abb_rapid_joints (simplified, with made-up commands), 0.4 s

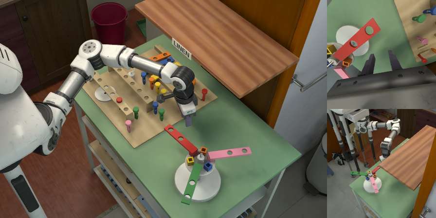R joints -32 102 82 99 80 91 -49, 735 -178 193, 8 -6 -99, 34 94 -3, 38. Torso joints 632. Camera 84 -879 1411, 39 50 -77, 80 -60 1
MoveAbsJ [-32.0,101.7,81.9,99.4,80.1,90.9,-49.2], v10, fine, tool0;
g_MoveTo 38.2;
Set_torso [631.6];

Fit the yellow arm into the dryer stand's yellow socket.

MoveAbsJ [-52.6,90.1,79.0,104.2,83.0,79.2,-33.8], v300, fine, tool0;
